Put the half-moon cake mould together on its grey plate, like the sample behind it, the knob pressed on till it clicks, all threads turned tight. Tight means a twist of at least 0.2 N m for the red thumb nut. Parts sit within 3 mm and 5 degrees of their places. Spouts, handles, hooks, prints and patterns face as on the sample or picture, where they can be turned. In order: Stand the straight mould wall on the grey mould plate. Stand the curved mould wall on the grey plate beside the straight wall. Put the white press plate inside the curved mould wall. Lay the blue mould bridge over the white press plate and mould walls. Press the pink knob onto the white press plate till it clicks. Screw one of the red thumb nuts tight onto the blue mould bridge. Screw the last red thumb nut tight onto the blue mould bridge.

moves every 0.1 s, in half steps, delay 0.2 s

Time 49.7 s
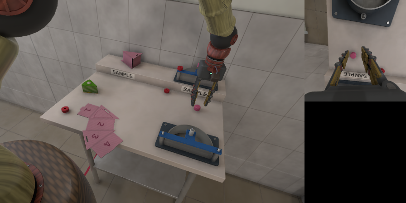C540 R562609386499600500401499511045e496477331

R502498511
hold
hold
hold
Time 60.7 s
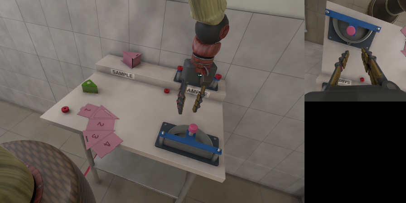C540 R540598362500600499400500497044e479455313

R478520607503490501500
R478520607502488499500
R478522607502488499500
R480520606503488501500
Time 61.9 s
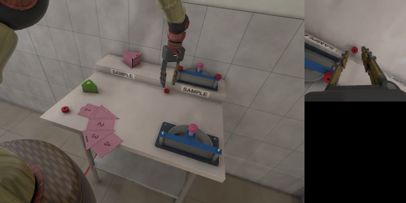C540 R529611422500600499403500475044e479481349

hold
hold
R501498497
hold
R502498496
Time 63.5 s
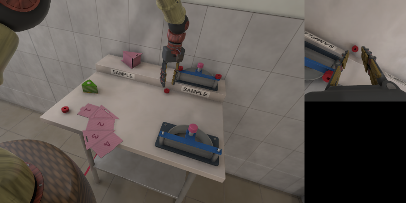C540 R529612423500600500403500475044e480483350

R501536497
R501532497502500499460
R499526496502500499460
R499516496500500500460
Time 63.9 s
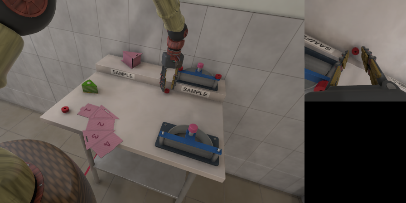C540 R530621423500600500403500475044e482488352

R499506496
R501500497500500500460
R501496497502500499463
hold
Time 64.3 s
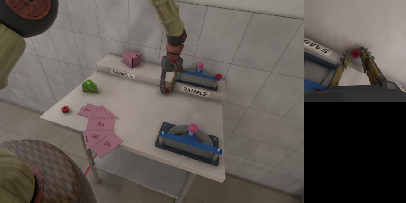C540 R530623423500600500403500475033e482489353

hold
hold
hold
hold
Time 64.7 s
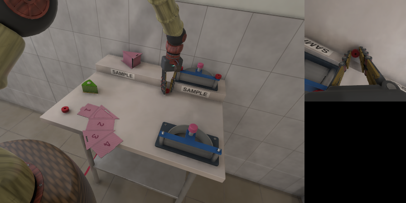C540 R530623423500600500403501475028e482489353

R501484497
R499470496
R499456484500492500500
R495454467498484501500
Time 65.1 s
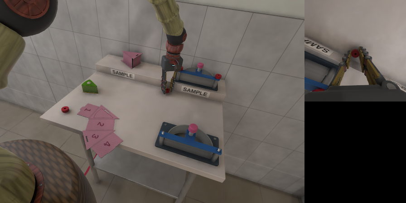C540 R530622423501600500403501475027e482489353

R494460448501472502500
R491474429500460500500
R488480411498450501500
R489476401498444501500
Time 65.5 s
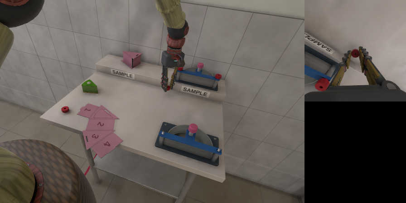C540 R529614415500600501408500460027e480481348

R487474395498442501500
R486474394498440501500
R486476394497440499500
R487476395497440499500
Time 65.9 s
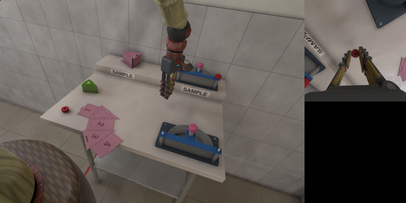C540 R526610395500600501431500427027e478469336

R487476395498440501500
R487476395498440501500
R487476395497440499500
R485476396497440499500
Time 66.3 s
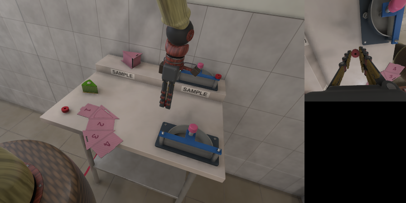C540 R523605373500600501469500405027e474459323

R487478405498446501500
R488482414498452501500
R491486429497460499500
R494490444499466498500
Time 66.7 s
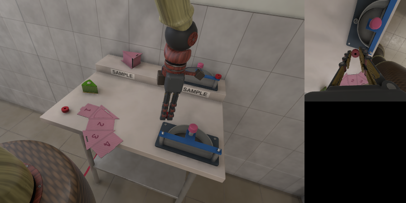C540 R520601353500600500509500400027e470451310

R494496456499474498500
R494500463498480501500
R495504475498486501500
R497508485500492500500
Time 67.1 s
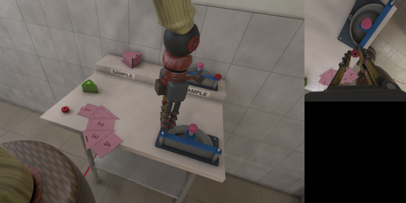C540 R519600341500600500531500405027e467448303

R498506494
hold
hold
hold
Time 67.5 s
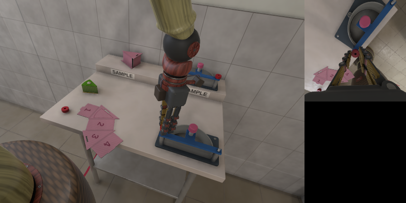C540 R518602339500600500536500407027e468448302

hold
hold
R497498499
hold
hold
R497496499
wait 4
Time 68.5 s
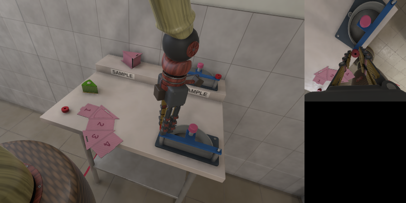C540 R518602339500600500536500407027e468448302

hold
R499502498
R499508498
R499510498
R499508498
R499506498
R499506498
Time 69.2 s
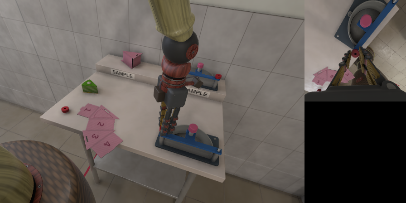C540 R518604339500600500536500407027e469449303

R499506498
R499506498
R499504498
hold
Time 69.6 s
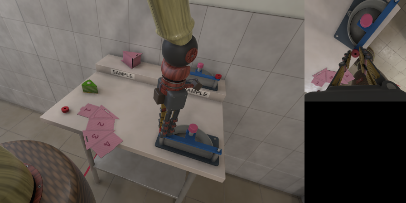C540 R518605339500600500536500407027e470450304

hold
R499498498500518500500
R499498498500542500500
R501498497500574500500
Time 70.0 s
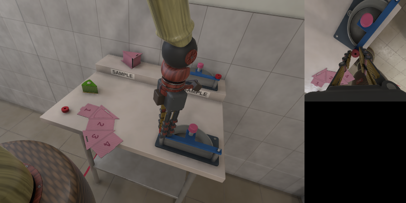C540 R518606339500600500535500406027e470450304

R501498497500600500500
R499498498500612500500
R499498498500614500500
R499498498500614500500
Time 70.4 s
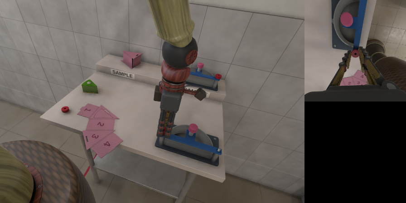C540 R518606339500600500478500402027e470450304

R499498498500614500500
R499498498500614500500
R499498498500610500500
R499498498500588500500
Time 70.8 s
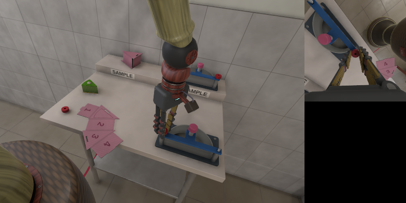C540 R518606339500600500413500450027e470450304

R499498498500562500510
R499498498500532500506
hold
hold
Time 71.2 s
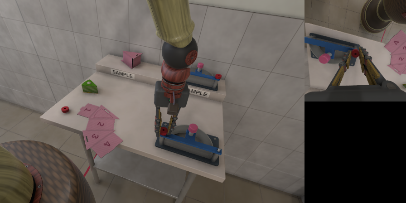C540 R518606339500600500400500506028e470450304

R498496497500500500500
R491496487
R487496477
R498498472
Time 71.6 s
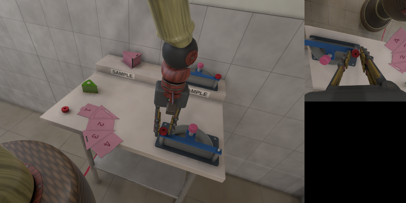C540 R518606338500600500400500507033e470450304

R510498476
R513498505
R507498536
R508498555
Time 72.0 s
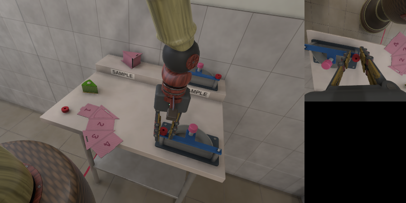C540 R518606334499600500400499506034e470450301

R508496555
R496496527
R485496496
R483496461
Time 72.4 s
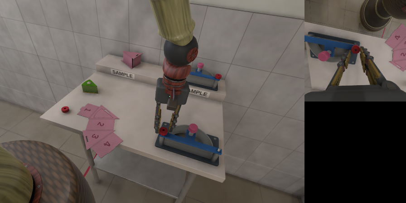C540 R519606343499600499400499506033e471452306

R490496446
R501498448
R512498468
R514498507
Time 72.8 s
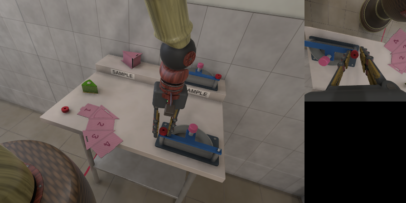C540 R517606336500600500400500506033e469450303

R509500538
R509498557
R505498554
R495498525
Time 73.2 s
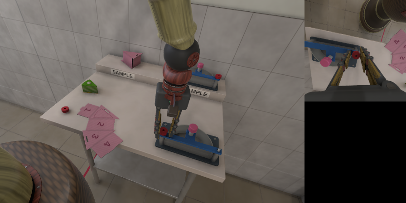C540 R519606338499600500400499506033e471451303

R486496493
R482496459
R490494446
R500498450
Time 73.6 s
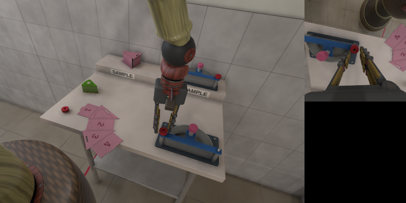C540 R518607341500600500400500506033e470451305

R510498469
R513498505
R509498538
R508498555
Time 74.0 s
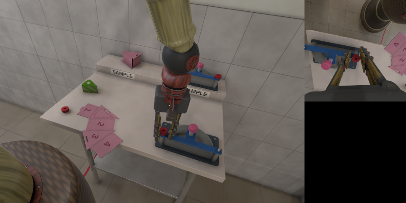C540 R518607334499600500400499506033e471450302

R508498555
R496498527
R487496495
R480496460
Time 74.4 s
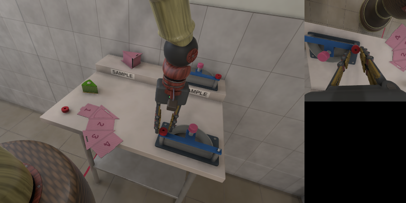C540 R519607344499600499400499506033e472452306

R489496445
R501498448
R512498468
R514498507
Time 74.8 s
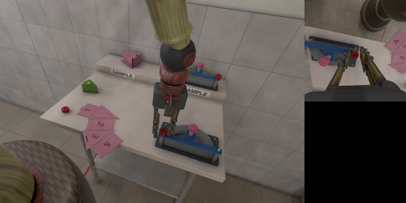C540 R517607335500600500400500506033e470450302

R510500539
R510498558
R505498554
R494498526
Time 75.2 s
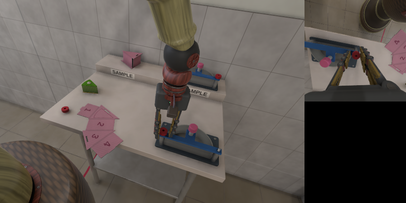C540 R519607338499600500400499506034e471451304

R487496495
R483496461
R490496446
R501496448
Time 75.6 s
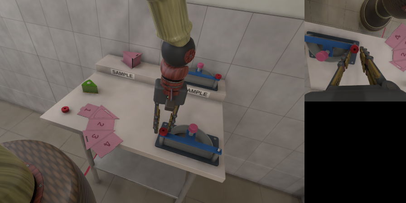C540 R517607342500600499400500506033e471452306

R511496466
R513496505
R509498538
R509498559
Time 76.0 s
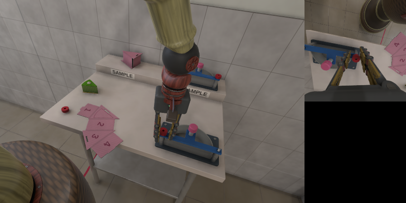C540 R518607334499600500400499506033e471451302

R506498556
R496496529
R486496497
R488496475
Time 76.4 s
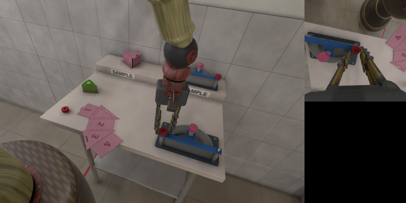C540 R519608343499600499400499506033e472452307

R499496469
R503496476500500500467
hold
Re510500508
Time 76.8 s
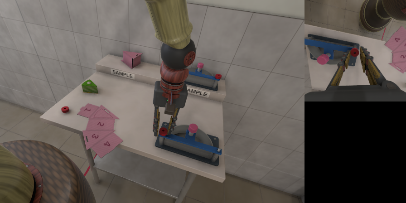C540 R518607339500600500400500506033e470451305

hold
hold
hold
hold
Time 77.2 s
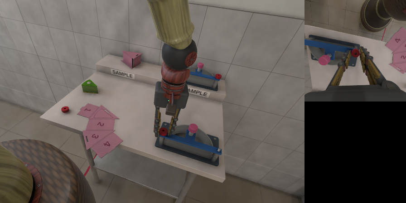C540 R518607339500600500400500506030e471451305

hold
hold
hold
hold
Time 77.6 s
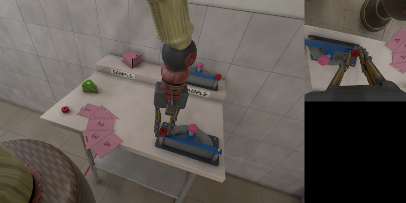C540 R518607339500600500400500506027e471451305

hold
hold
hold
R501496497502524499500
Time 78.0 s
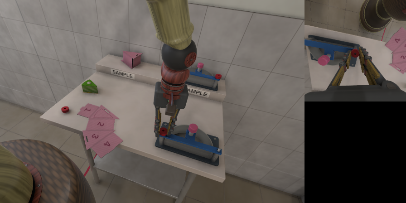C540 R518607339500600500400500506027e471451305

R501496497502550499500
R499496498500580500500
R499496498500604500500
R499496498500616500500
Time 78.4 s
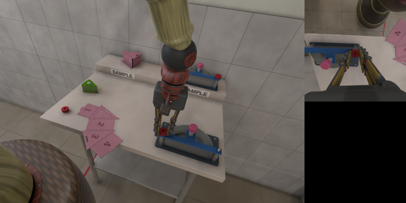C540 R518607339500600500407500537026e471451304

R499496498500618500500
R499496498500620500500
R496496498501622502500
R497494499502620499500
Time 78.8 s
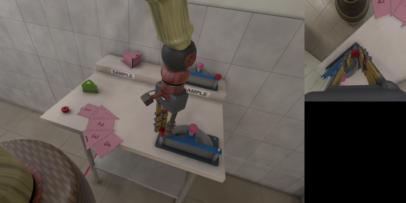C540 R518608339500600499453501588027e471451305

R501494502502620499500
R504494499502620499500
R503494498500620500500
R500494500500602500500
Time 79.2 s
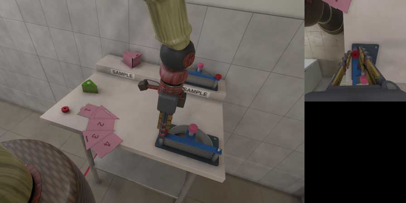C540 R518608339500600500534500594028e471451305

R502494499499582498500
R502494496500560500500
R502494496500546500500
R503494493500530500500
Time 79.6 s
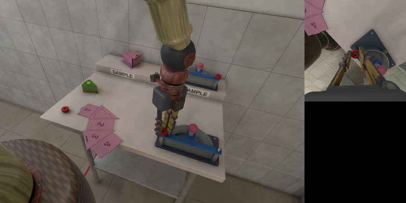C540 R518608339500600500586500551027e471451304

hold
hold
hold
hold
